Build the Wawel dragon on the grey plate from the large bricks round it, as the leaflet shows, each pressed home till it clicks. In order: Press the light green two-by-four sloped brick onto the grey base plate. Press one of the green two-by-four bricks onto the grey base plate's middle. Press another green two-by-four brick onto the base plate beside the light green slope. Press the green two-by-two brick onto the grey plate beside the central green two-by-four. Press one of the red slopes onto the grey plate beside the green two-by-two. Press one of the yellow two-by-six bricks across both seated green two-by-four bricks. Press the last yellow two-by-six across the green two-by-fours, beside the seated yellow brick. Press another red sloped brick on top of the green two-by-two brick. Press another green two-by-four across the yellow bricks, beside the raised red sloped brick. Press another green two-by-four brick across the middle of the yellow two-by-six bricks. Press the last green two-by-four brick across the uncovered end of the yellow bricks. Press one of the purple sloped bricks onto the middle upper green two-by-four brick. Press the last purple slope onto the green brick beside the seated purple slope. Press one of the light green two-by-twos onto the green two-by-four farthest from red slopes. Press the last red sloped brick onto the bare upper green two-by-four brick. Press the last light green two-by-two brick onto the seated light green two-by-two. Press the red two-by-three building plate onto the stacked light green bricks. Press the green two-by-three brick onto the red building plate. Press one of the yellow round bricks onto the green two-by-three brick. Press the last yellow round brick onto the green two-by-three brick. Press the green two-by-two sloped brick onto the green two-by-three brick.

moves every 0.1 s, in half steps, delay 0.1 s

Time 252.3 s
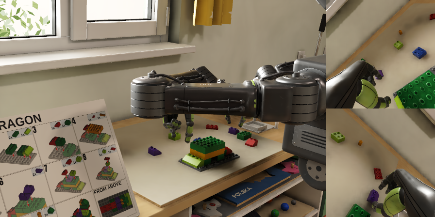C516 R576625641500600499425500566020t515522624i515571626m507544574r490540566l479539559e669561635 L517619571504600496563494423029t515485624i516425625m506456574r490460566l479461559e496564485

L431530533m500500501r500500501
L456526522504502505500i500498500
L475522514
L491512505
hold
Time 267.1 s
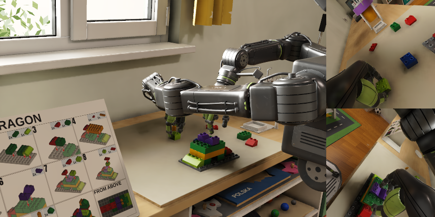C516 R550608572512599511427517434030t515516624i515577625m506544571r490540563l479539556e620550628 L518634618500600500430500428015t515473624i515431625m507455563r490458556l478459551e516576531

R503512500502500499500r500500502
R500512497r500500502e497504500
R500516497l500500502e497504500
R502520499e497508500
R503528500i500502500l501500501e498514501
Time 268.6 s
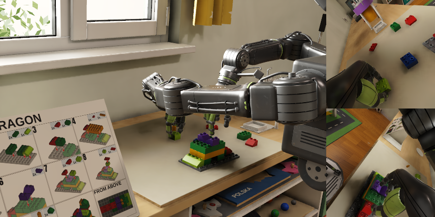C516 R551608573513598512426518435032t515516624i515582626m507543574r490541566l479539559e621550629 L518634618500600500430500428015t515473624i515431625m507455563r490458556l478459551e516576531

Ri500496499
R503496500500498500500t500501500i500499500 L503496497
R509492508499490498500t500506500i500495500m500500499r500500499l500500499 L502484496501498502500
R517490517499480498500t500501500i500499500m499500500r500499500l500499500 L502470493501494502500
R529496528496466498500 L507458478500484500500e464474458
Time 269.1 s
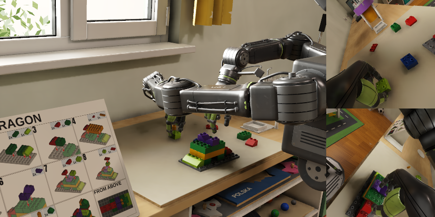C516 R552607574513598512430518431026t515519624i515576625m507543574r490541566l479539559e622550629 L518632618500600500431500427015t515473624i515431625m507455563r490458556l478459551e515575530

R538504538495452497500m500500501l500500501 L514452461500470500500
R545510546495444497500 L520452443500456500500
R550514549493438498500r500501500 L525452434500448500500
R553516552492436497500 L528454428499444498500
R553518555492434497500e519520507 L531458426500442497500
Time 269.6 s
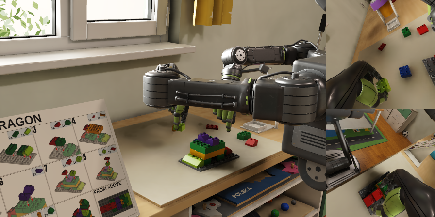C516 R564610587509599512476514404028t515517624i515577625m506543575r490540566l479539560e631559633 L523619603499600500465499406015t515473624i515431625m507455563r490458556l478459551e500562508

R553520555492434499500e515516503 L534462423500440497500e480456430
R554524557492430499500e514520504 L535462418500436497500e486476441
R556528560490428498500e513520502 L535462415499432498500
R558530561489428499500 L535462412500428500500
R555530558489432502500 L534466413500426500500
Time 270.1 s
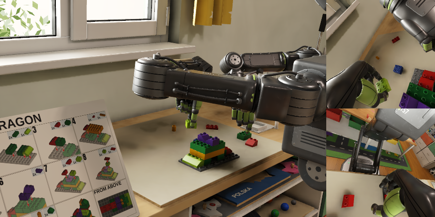C516 R577616601503600508532506405028t515517624i515577625m506543575r490541566l479539560e635563634 L531610583500600500518500402015t515473624i515431625m507455563r490458556l478459551e497555494

R549530550490442501500 L530474421499434498500
R537528540493454501500 L526484433499444498500
R523526527496468501500 L520496446499456498500
R514520517497480500500 L514508461498470501500
R508510506 L509516479497484500500
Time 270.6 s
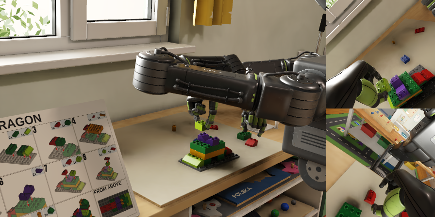C516 R586624612500600500569500427028t515517624i515577625m506543575r490541566l479539560e639568634 L537606566500600501564501423015t515473624i515431625m507455563r490458556l478459551e497551492

L505518493
L502514499
L502508499
hold
hold
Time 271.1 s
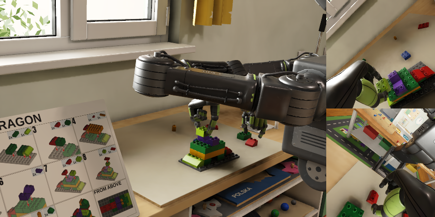C516 R587625612501600500570499429028t515517624i515577625m506543575r490541566l479539560e639569634 L538610564500600500567500426015t515473624i515431625m507455563r490458556l478459551e497553495

R500502497t501501500i500499500 L500498500
R500516497501500502500t501505500i500495500 L497502503
R500532497t500505500e499508498 L494508502503500500500
R500532497t500505500i500495500 L496516501
R500522497t500504500i500495500 L500522500e500508503
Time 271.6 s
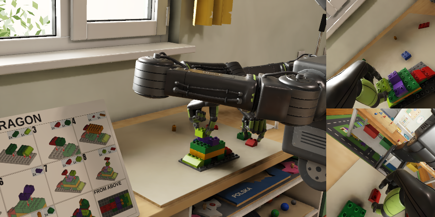C516 R587630612500600501570500429022t515521624i515572625m506543575r490541566l479539560e639570634 L537611565500600501567501426015t515473624i515431625m507455563r490458556l478459551e497554494

R502512499t500504500i500495500 L503520500
R502504499t500504500i500495500 L503516500
Rt500504500i499500500 L502514499
Rt500503499i500497499m500500499l500500499 L502510499
Rt501507498i501493498m500500497r500500498l500500498 L502506499
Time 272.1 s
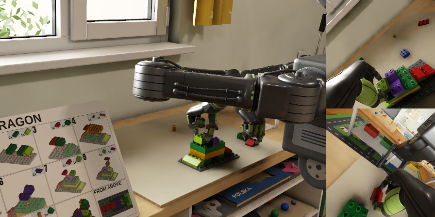C516 R587632612500600500570500429016t515525625i515569626m506543574r490541566l479539560e638571634 L537616565500600501567501426015t515473624i515431625m507455563r490458556l478459551e497557495

Rt501511497i502487497r500500497l501500497 L502506499
Ri501489497m500500497 L500506500
Rm500500497r500500497l501501497 L502506499
Rm500500497r500500497
Rm500500497l500500498 L500502497
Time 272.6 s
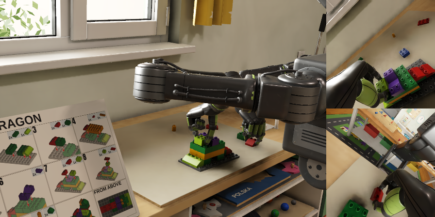C516 R587632612500600501570500429015t515525624i515567625m507544570r490540562l479540556e638571634 L537617565500600501567501426015t514473624i515432625m507455563r490458556l478459551e497558495

Rt500511498m500500497r500500497l500500498
hold
Rm500500497r500500497l500501498
hold
Rm500500497r499501498l500501498 Lt501492498i501508498
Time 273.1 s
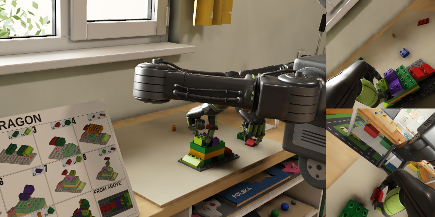C516 R587632612500600500570500429015t515525624i515567625m507544566r491540558l479541553e638571634 L537617565500600501567501426015t514473624i515432625m507455563r490458556l478459551e497558495

Lt500497500i500503500
L502498499t500501500i500499500
Rm500501499r500501499l500501499 L502488499t500503500i500497500
L500478497499500498500t500505500i500495500
L502468496495500494500t500510500i500491500m500501505r500500503l500501504
Rr500502499 L505464493489500491500t500508500i500494500m500502507r500501504l500501503
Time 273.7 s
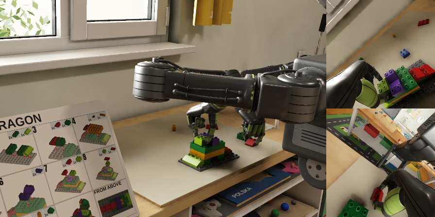C516 R587632612500600500570500429015t515526624i515567625m507545563r490542556l478542551e638571634 L537615565501600500567499426021t514477625i515427625m507455563r490458556l478459551e497555494

L519470479483502486500i500497500m500502508r500502507l501502506
L528480468480502486500t501501500m500500506r500500504l500500503
L522496476487502490500m500499504r500500504l500500503
L509508489r500500502l500500502
L503512497r500500502
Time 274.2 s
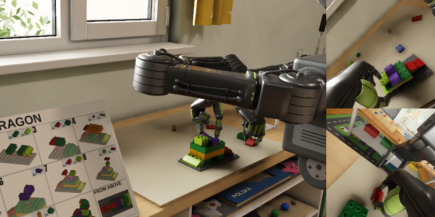C516 R587632612500600500570500429015t515526624i515567625m507545563r490543556l478542551e638571634 L541610560511599488565483426029t515484625i515423625m507457573r490459563l478460557e497553494

L500512500m500500501r500500502
L500516500l501500501
L502520499r500501501
L502526496497500500500e500508503
L502530496l500501501
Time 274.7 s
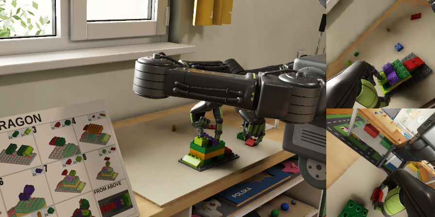C516 R587632612500600501570500429015t515526624i515567625m507545563r490543556l478542551e638571634 L541613560511599488565484426028t515484625i515424625m507456574r490459566l479460559e497555494

L505530493
L506526492i501494502
L506514489i501493503
L506500489i502492503
L506486492i501493502
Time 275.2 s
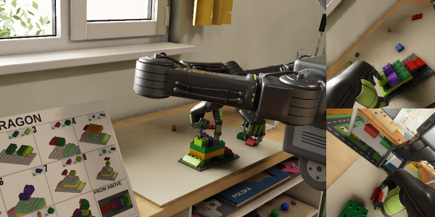C516 R587632612500600500570500429015t515526624i515567625m507545563r490543556l478542551e638571634 L541613560509599489566486426028t515484625i515425625m507457574r490460566l479461560e497554494

L505476496i501494501
L503478497i500500499
Li499503499
hold
Li499502500
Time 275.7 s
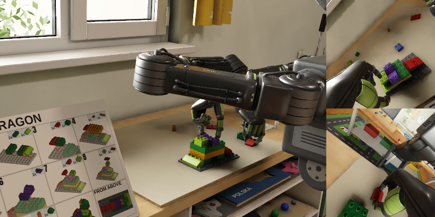C516 R587632612500600500570500429015t515526624i515567625m507545563r490543556l478542551e638571634 L542610559511599487565483426030t515484625i515421626m507456574r490460566l479461560e497552494

R502496499 L497498500t500499500i500501500
R500486497 L486494502i500501500
R497474497501506502500 L467488505501498502500
R491468489501522502500 L443492510503498503500
R484468482498540501500e511486504 L420502514504496505500e492502454
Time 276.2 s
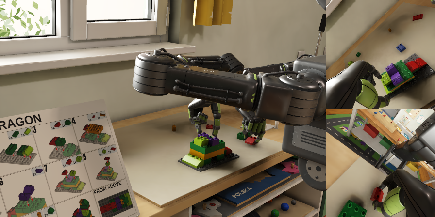C516 R586630612500600501569501428015t515526624i515567625m507545563r490543556l478542551e639570634 L538609560511599487566483426028t515483625i515423626m507456574r490460566l479461560e497552492

R476468478498558501500 L398510516505496503500e494508447
R469468474500570500500 L381512521507496505500e498510454
R468470469500576500500 L374518522505496506500
R469470466500578500500 L374518522505494506500t500501500
R469472466500580500500 L376518522505494506500
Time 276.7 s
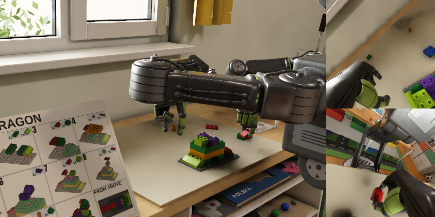C516 R580621606500600501522501402015t515526624i515567625m507545563r490543556l478542551e644567635 L510612566508599491569488428028t515483625i515423626m507456574r490460566l479461560e496554480

R467474468498580501500e535484504 L375520523505496506500
R467476468500580503500 L375522523505496506500
R468476469501580502500 L378524523508496506500e499516520
R467478468500582500500 L382526522508496506500e499512530
R467478468498580501500 L389526521505496506500
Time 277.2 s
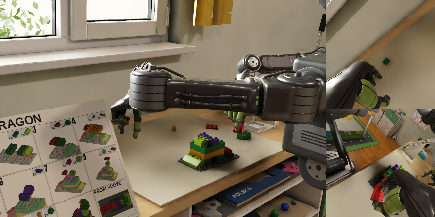C516 R570615597500600501450501413015t515526624i515567625m507545563r490543556l478542551e652563636 L476618572504600496572494431029t515484625i515423626m507456574r490460566l479461560e496559481

R470480468500576503500 L411524519504496505500
R472480471501574502500 L432522516505496503500
R471482469500572500500e469488500 L452518512505498503500
R471482469498574501500 L470518508503498503500
R468482469498576501500 L484512506
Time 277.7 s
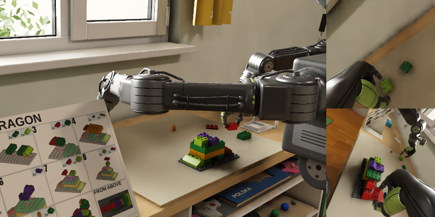C516 R562610589500600501406500465015t515526624i515567625m507545563r490543556l478542551e650556636 L453625576501600499574499433029t515484625i515423626m507456574r490460566l479461560e496563489

R467482471500580500500
R465482469500582500500
R466482466501582502500e386480466
R468484469501578502500t499511497i502490498
R474488472501570502500
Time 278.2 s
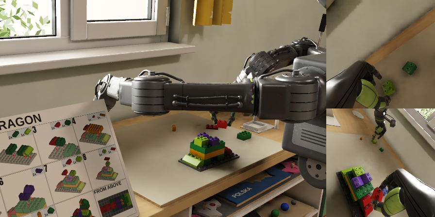C516 R553606581500600500407500536015t515526624i515567625m507545563r490543556l478542551e626554631 L451627577500600500575500433029t515484625i515423626m507456574r490460566l479461560e496564491

R478492477500556500500
R486500483500542500500
R492506491500528500500
R499512496t502510498
R502514499
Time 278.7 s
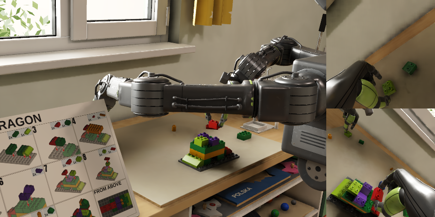C516 R547605575500600501433499574015t513526624i515568625m507545563r490543556l478542551e607553621 L450627577500600500575500433029t515484625i515423626m507456574r490460566l479461560e496564491

R503512500 L503498500
R503506500
hold
hold
hold
hold
